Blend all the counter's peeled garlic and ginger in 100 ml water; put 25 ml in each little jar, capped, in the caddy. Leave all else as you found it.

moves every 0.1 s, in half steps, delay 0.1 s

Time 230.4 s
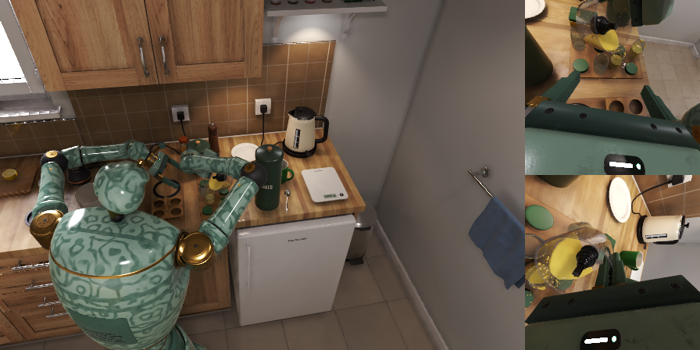C542 R464764559548562562538421549003e497714487 L418772545577563494496495400110e311729518

hold
hold
hold
hold
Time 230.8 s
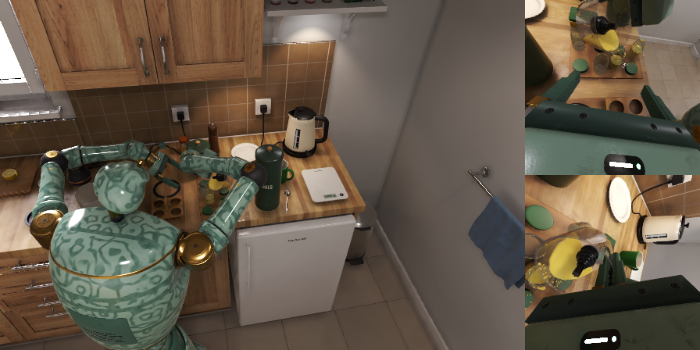C542 R464764559548562562538421549003e497714487 L418772545577563494496495400110e311729518

hold
hold
hold
hold
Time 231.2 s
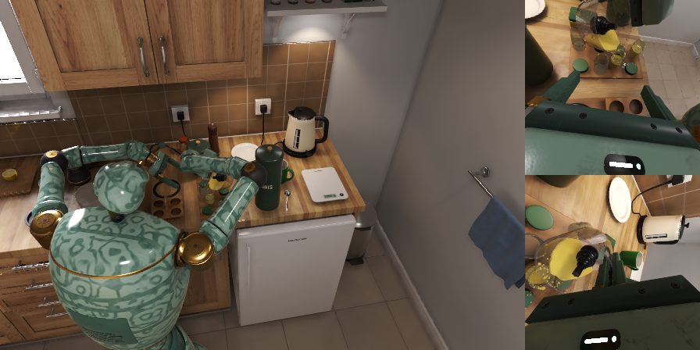C542 R464764559548562562538421549003e497714487 L418772545577563494496495400110e311729518

hold
hold
hold
hold
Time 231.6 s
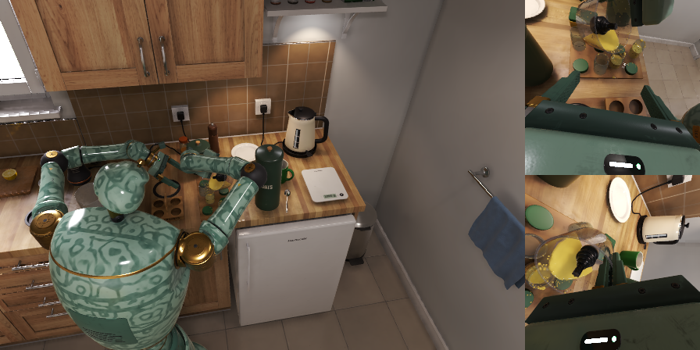C542 R464764559548562562538421549003e497714487 L418772545577563494496495400110e311729518

hold
hold
hold
hold
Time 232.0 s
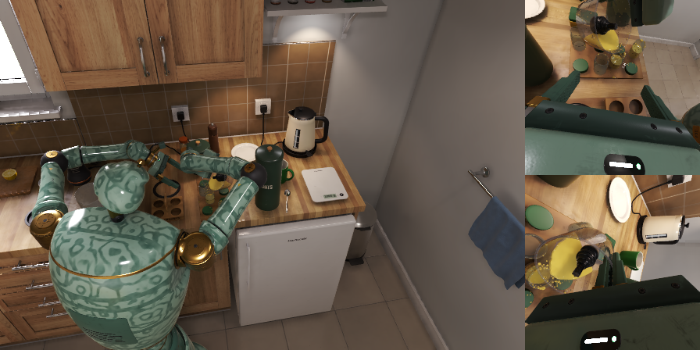C542 R464764559548562562538421549003e497714487 L418772545577563494496495400110e311729518

hold
hold
hold
hold
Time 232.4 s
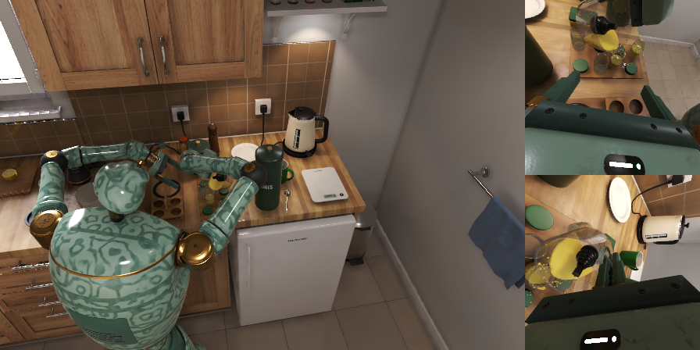C542 R464764559548562562538421549003e497714487 L418772545577563494496495400110e311729518

hold
hold
hold
hold
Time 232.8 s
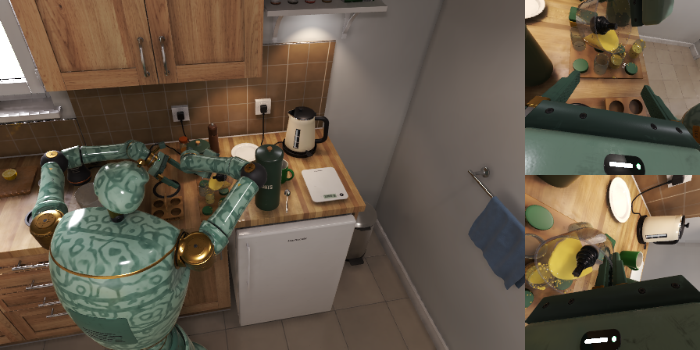C542 R464764559548562562538421549003e497714487 L418772545577563494496495400110e311729518

hold
hold
hold
hold
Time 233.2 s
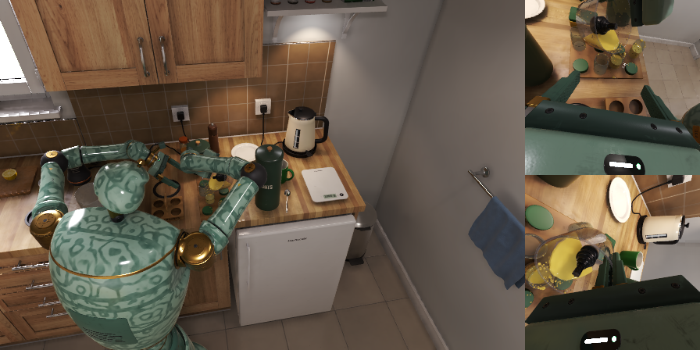C542 R464764559548562562538421549003e497714487 L418772545577563494496495400110e311729518

hold
hold
hold
hold
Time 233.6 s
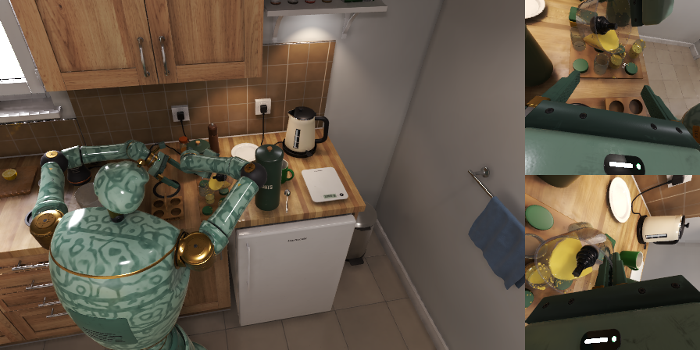C542 R464764559548562562538421549003e497714487 L418772545577563494496495400110e311729518

hold
hold
hold
hold
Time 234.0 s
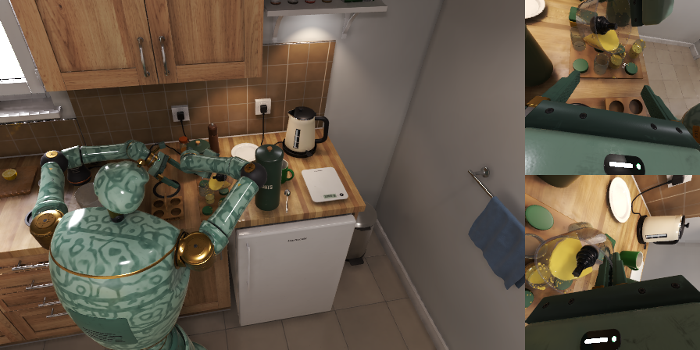C542 R464764559548562562538421549003e497714487 L418772545577563494496495400110e311729518

hold
hold
hold
hold
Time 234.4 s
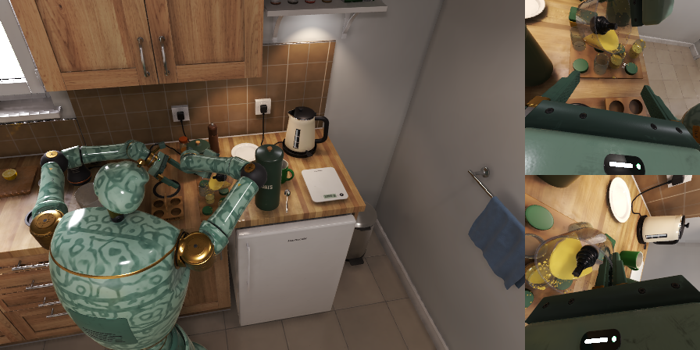C542 R464764559548562562538421549003e497714487 L418772545577563494496495400110e311729518

hold
hold
hold
hold
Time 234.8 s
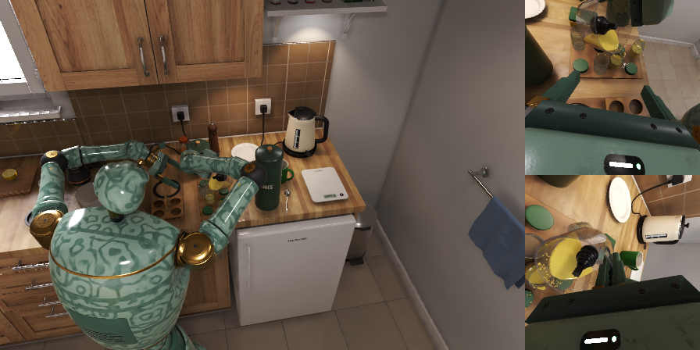C542 R464764559548562562538421549003e497714487 L418772545577563494496495400110e311729518

hold
hold
hold
hold
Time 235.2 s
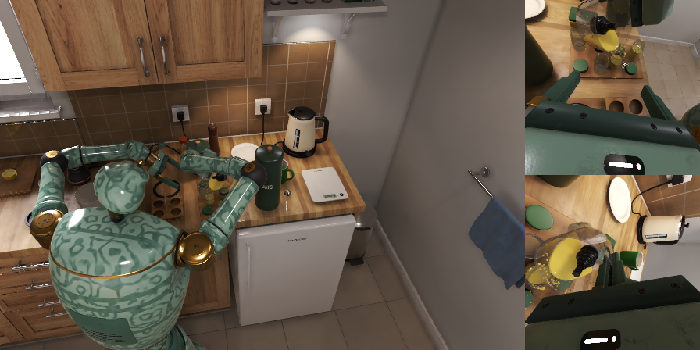C542 R464764559548562562538421549003e497714487 L418772545577563494496495400110e311729518

hold
hold
hold
hold
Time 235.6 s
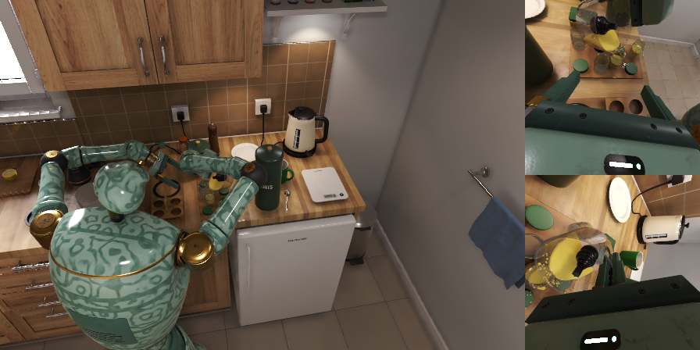C542 R464764559548562562538421549003e497714487 L418772545577563494496495400110e311729518

hold
hold
hold
hold
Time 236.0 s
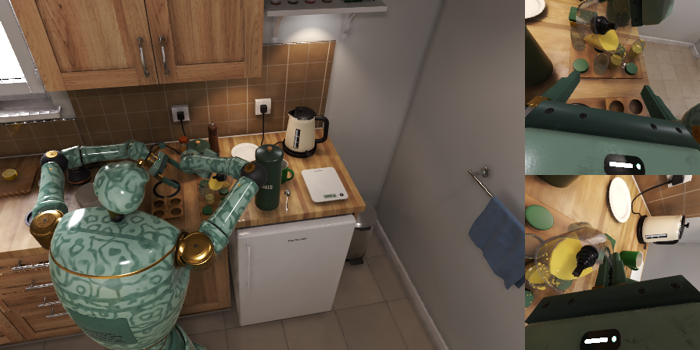C542 R464764559548562562538421549003e497714487 L418772545577563494496495400110e311729518

hold
hold
hold
hold
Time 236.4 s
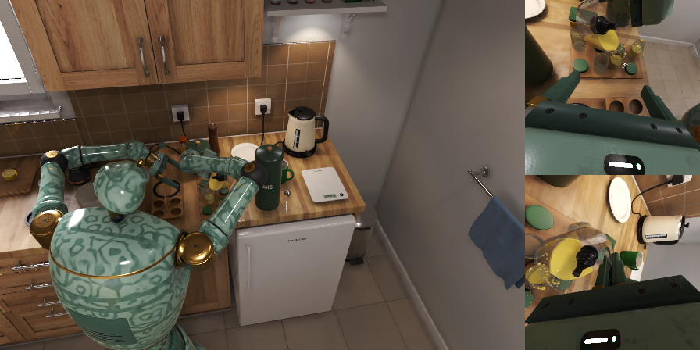C542 R464764559548562562538421549003e497714487 L418772545577563494496495400110e311729518

hold
hold
hold
hold
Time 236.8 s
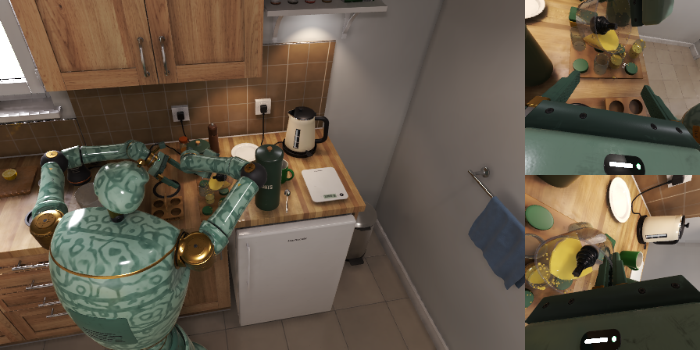C542 R464764559548562562538421549003e497714487 L418772545577563494496495400110e311729518

hold
hold
hold
hold
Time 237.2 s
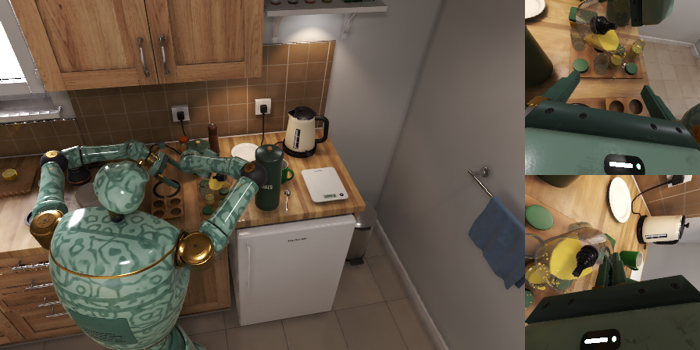C542 R464764559548562562538421549003e497714487 L418772545577563494496495400110e311729518

hold
hold
hold
hold
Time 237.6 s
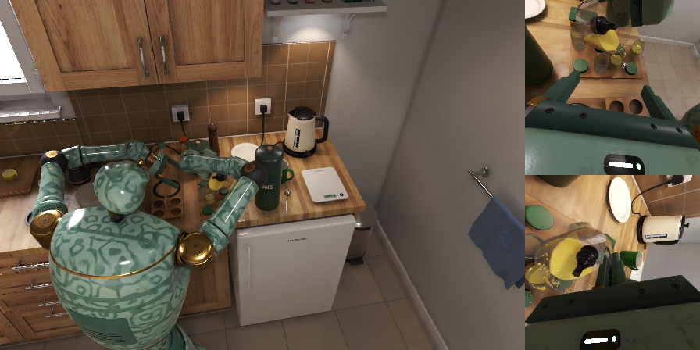C542 R464764559548562562538421549003e497714487 L418772545577563494496495400110e311729518

hold
hold
hold
hold
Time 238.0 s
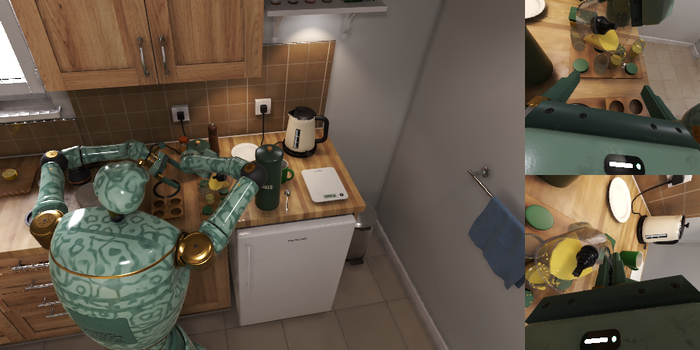C542 R464764559548562562538421549003e497714487 L418772545577563494496495400110e311729518

hold
hold
hold
hold
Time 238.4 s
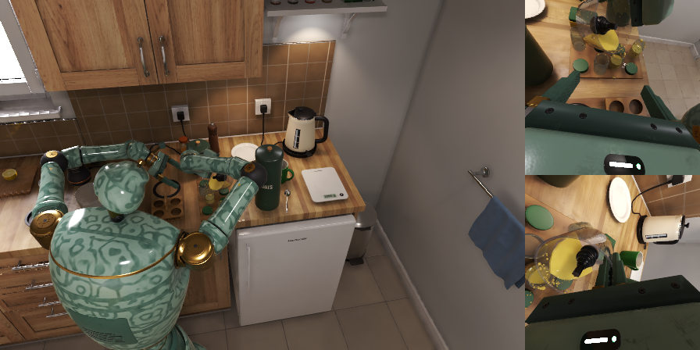C542 R464764559548562562538421549003e497714487 L418772545577563494496495400110e311729518

hold
hold
hold
hold
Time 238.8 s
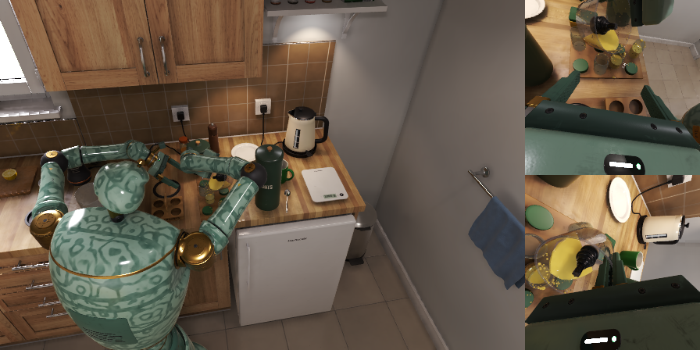C542 R464764559548562562538421549003e497714487 L418772545577563494496495400110e311729518

hold
hold
hold
hold
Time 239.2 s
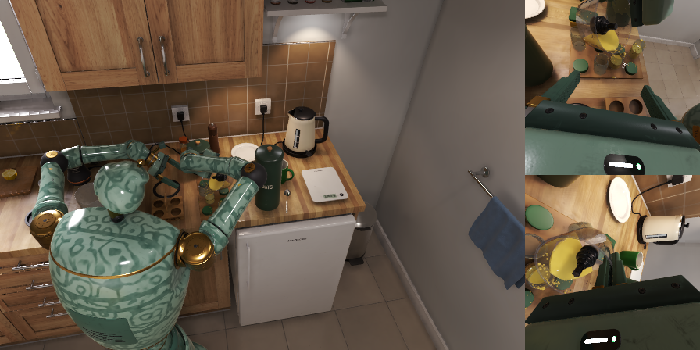C542 R464764559548562562538421549003e497714487 L418772545577563494496495400110e311729518

hold
hold
R501480501 L481474541
R503464509 L463452586
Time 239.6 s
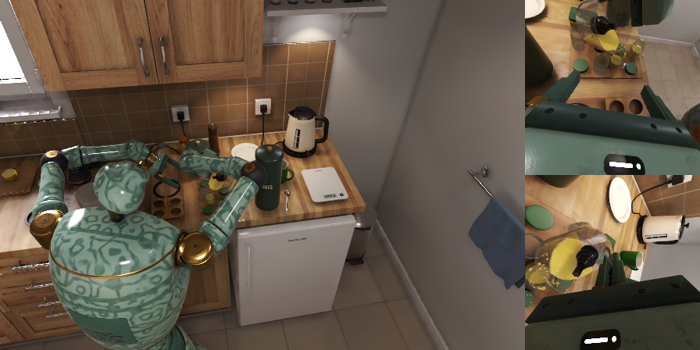C542 R464763559548562562538421549003e497713487 L417771548577563494496495400110e311729518

R507458519501502499500 L451458611
R511466528501504499500 L454482608
R514472537500504500500 L470496570501500499500
R516478543501506501500 L490500527
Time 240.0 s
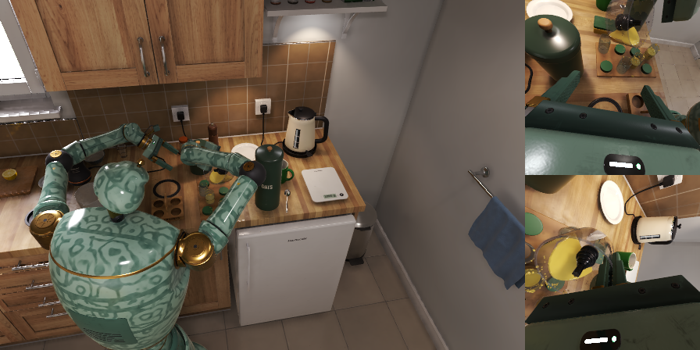C542 R466756565549562561539421548003e495712488 L408766569578563493495495400110e316729519

R518482544503506500500
R519486548501506499500
R519494551500506500500
R519500551500506500500
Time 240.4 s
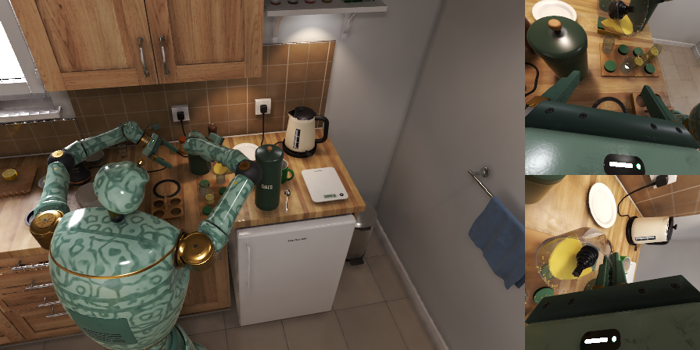C542 R470753575552562559541421546003e491714491 L408766569578563494495496400110e316730519

R518504547
R516510543500504500500
R512516538500504500500
R511522534501504499500
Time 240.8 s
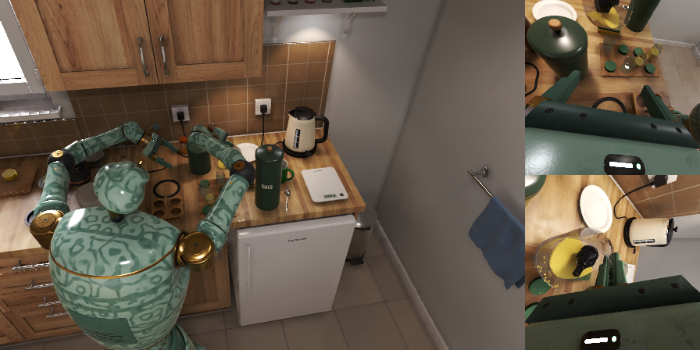C542 R473756585554562557543422545003e486718495 L408766569578563494496496400110e316730519

R508530523
R504534513
R501524504
hold
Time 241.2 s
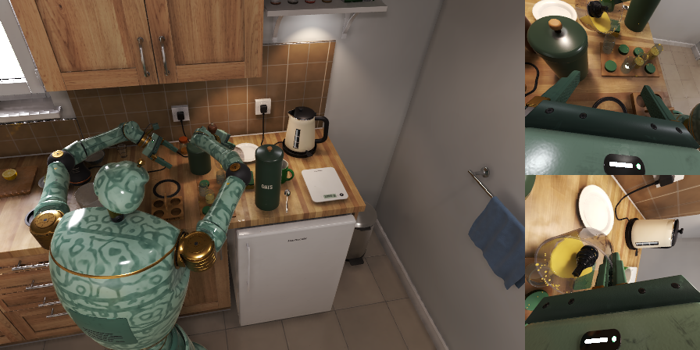C542 R475762588555561557543421544003e483723497 L408766569578563494496496400110e316730519

R500498497
hold
R500498497500502500500
hold
